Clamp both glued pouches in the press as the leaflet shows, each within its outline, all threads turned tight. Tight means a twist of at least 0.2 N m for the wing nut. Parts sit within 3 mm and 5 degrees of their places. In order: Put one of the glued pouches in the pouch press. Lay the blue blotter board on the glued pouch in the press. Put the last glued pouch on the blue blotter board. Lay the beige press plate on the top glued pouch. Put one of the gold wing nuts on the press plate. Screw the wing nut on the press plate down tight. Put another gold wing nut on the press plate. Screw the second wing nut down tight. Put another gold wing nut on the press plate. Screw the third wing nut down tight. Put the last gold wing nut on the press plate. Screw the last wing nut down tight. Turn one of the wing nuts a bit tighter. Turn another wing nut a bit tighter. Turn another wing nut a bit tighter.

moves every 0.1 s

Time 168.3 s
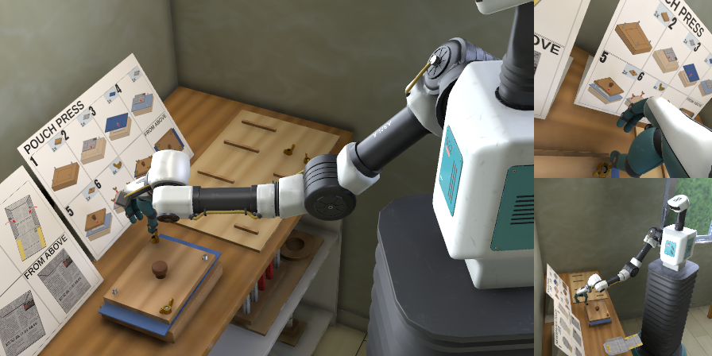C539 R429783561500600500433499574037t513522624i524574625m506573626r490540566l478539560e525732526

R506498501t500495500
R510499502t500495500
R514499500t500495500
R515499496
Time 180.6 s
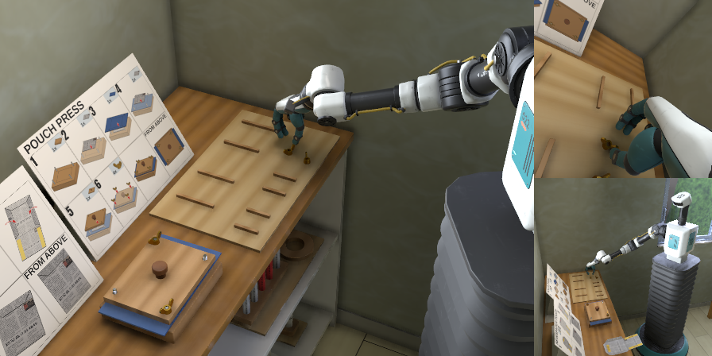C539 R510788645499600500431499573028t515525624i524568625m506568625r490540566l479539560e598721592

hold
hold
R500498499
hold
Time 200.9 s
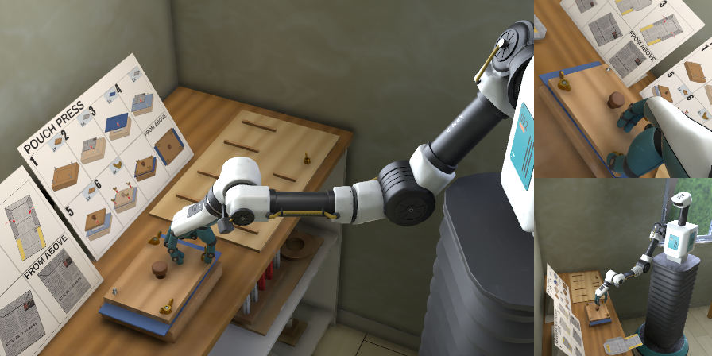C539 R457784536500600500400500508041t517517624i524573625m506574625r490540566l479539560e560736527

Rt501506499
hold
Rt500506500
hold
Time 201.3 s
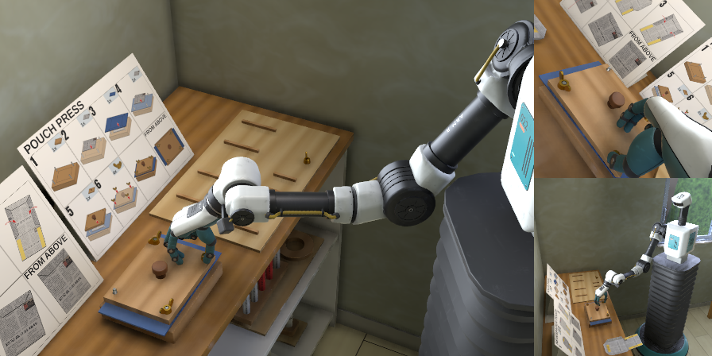C539 R457784536500600500400500508039t517519624i524573625m506574625r490540566l479539560e560736527

Rt500506500
Rt499505499
Rt499505499
R500497500t499503499i500496500m500495500
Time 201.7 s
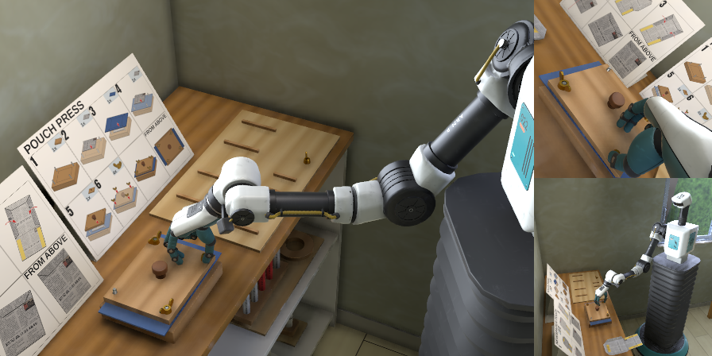C539 R457784536500600500400500508038t516521624i524573625m506573625r490540566l479539560e560736527

R500489500t499501500
R501480502i500499500m500499500
R505473509502499502500t500510499i500499500m500498499r500500499l500501499
R511472518503497503500t501521495i499493498m500492497r500500497l501500498
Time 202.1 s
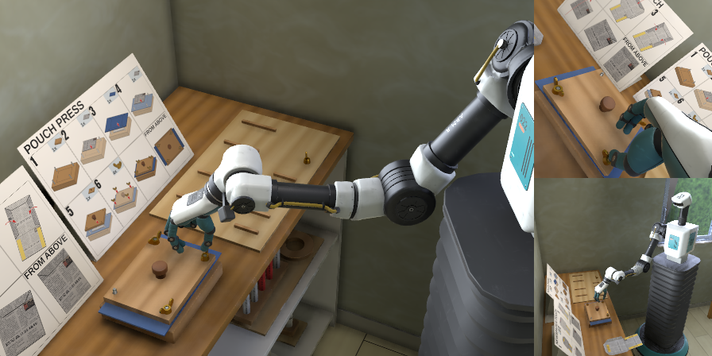C539 R458776539498600502400498507029t516526624i524570625m506569625r490540565l478539559e561736528

R518478531504496505500t502528491i499487497m500487495l501500497
R522487541505495506500t500499500i500499500m500500501r500500501l500500501
R526494546504494505500t499485504i501505502m500507503
R526498545503494504500
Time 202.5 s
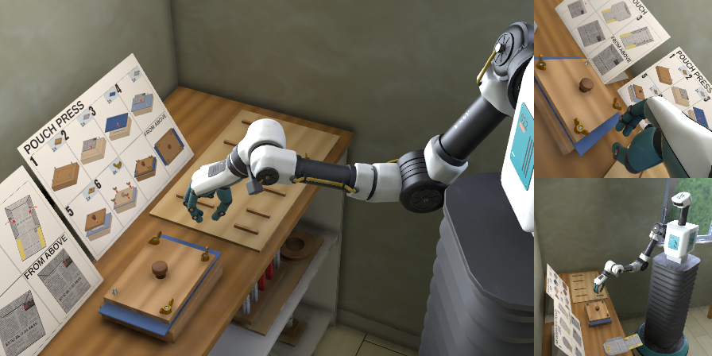C539 R466771556490599507401490499022t516530623i524567625m506567625r490540566l479539559e571741541

R527501545501495503500t499492502m500503501
R528504544500497501500i500501500
R528505545499498500500
R528506544
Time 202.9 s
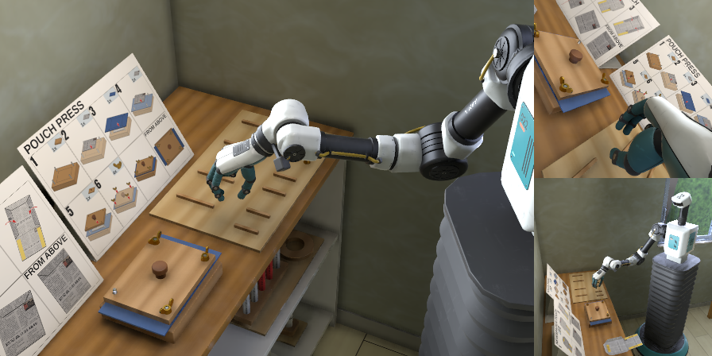C539 R477774575488599506401488494028t515525624i524568625m506568626r490540566l478539559e584740563

R529506544499500500500
R530506544499500500500
R529505543
R530504543
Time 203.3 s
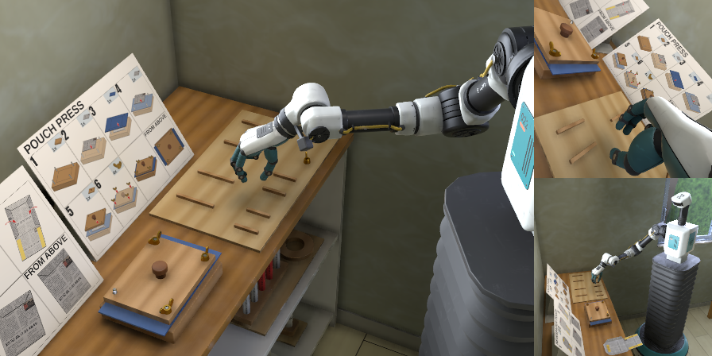C539 R489777594488599505401488494028t515525624i524568625m506568626r490540566l478539559e597730583

R530505542
R530506542500499499500
R530507541501498498500
R530508542502498497500
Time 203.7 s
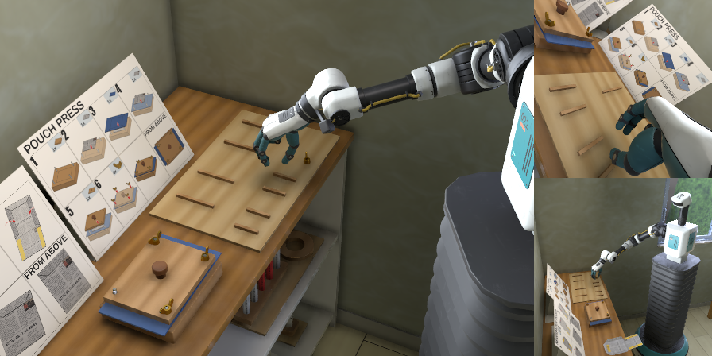C539 R502780612489599506401490491028t515525624i524568625m506568626r490540566l478539559e606714599

R529510541501499496500
R528511541500499495500
R528512539499499494500
R527511535498499494500
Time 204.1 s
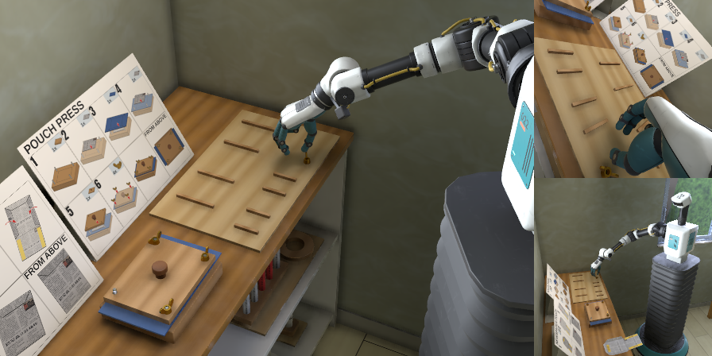C539 R514786630497600505401497490028t515525624i524568625m506568626r490540566l478539559e607703605

R524509527496499495500
R518506518495499497500
R510501508497499499500
hold
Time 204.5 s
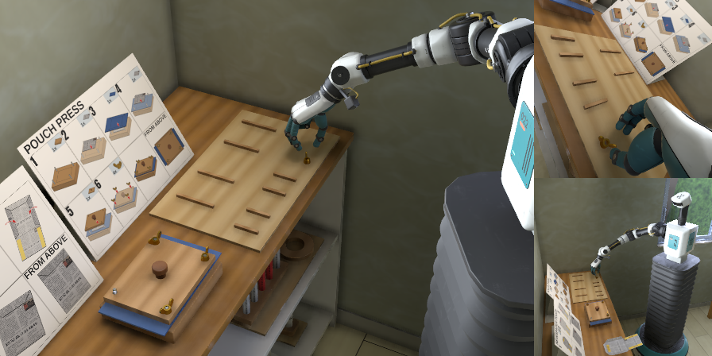C539 R520788637500600500401500489028t515525624i524568625m506568626r490540566l478539559e604700606

R501498498
hold
hold
hold
R499498498
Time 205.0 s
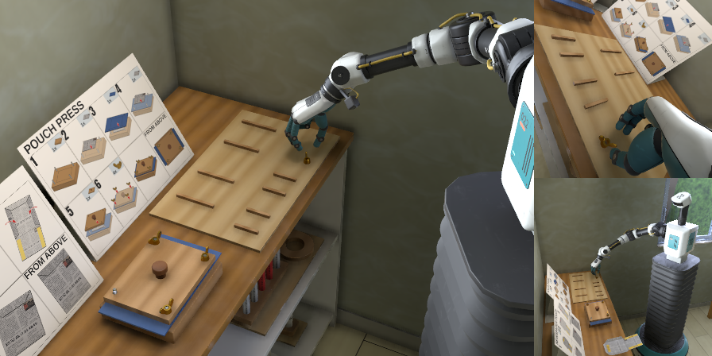C539 R520789637500600500401500489028t515525624i524568625m506568626r490540566l478539559e604700606

hold
hold
hold
R500506497
R501515496
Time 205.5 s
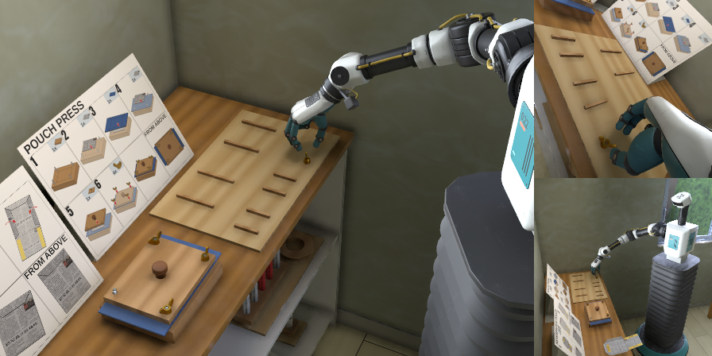C539 R520789637500600500401500489028t515525624i524568625m506568626r490540566l478539559e604702605

R500520496
R500518497
R500513497
R500508498
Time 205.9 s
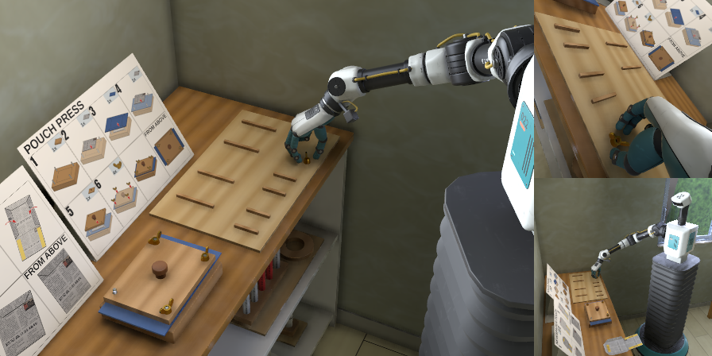C539 R520797636500600500401500489028t515525624i524568625m506568626r490540566l478539559e602711601

R500504499
R500500498
hold
hold
Rt500505500i500496500m500495500
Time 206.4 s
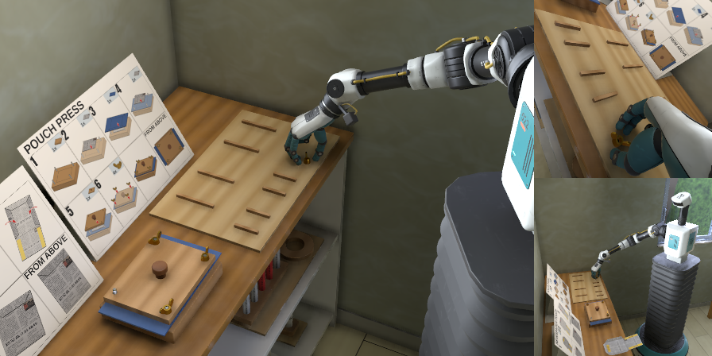C539 R520799636500600500401500489028t515525624i524568625m506568625r490540566l478539559e601712600

hold
Ri500495500m500495500
Rt500506500i500495500m500495500
Ri500495500m500495500
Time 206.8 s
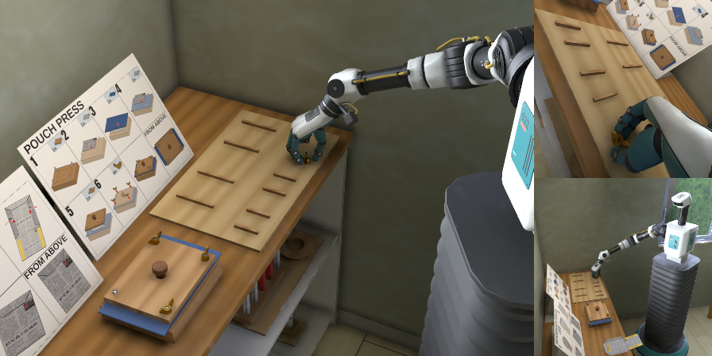C539 R520799636500600500401500489020t515528625i524562625m506562625r490540566l478539559e601712600

Rt500506500i500495500m500495500
Rt500507499i500495500m500495500
Rt500508499i500495500m500495500
Rt500507500i500495500m500494500
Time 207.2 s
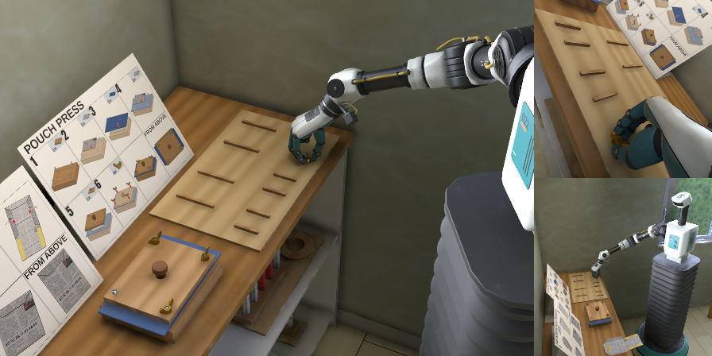C539 R520799636500600500401500489010t515531625i524557626m506556626r490540566l478539559e601712600

Rt501505499i499499500m500498499
Rt501510497i499497499m500497498r500500499l500500499
Rt502515494i499495497m500495496r500500497l501500497
Rt502516495i499494497
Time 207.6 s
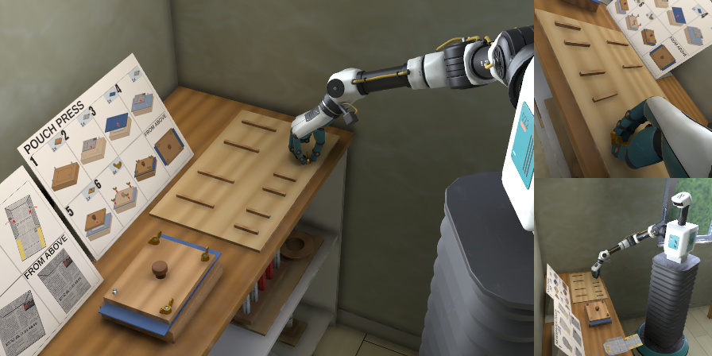C539 R520799636500600500401500489008t515533625i524556626m506555625r490540565l479539558e601712600

Rt501514495r500500497l501501497
Rm499494497r500500497
Rt501513496r500500497l500500498
Rr500500497l500500498
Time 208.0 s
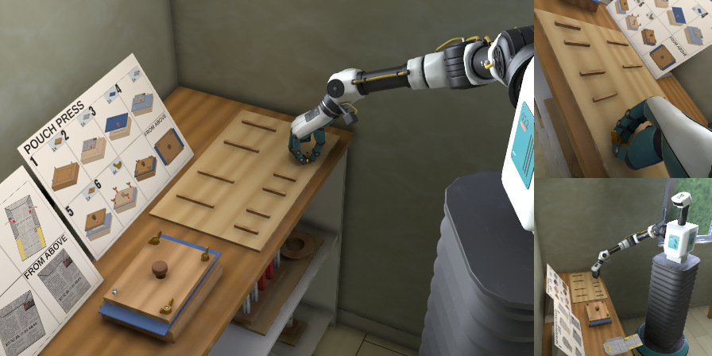C539 R520799636500600500401500489007t515534624i524556625m506555625r490540561l479540555e601712600

R500498498
R500493499r500501497l500501498
R500485499
R499474498
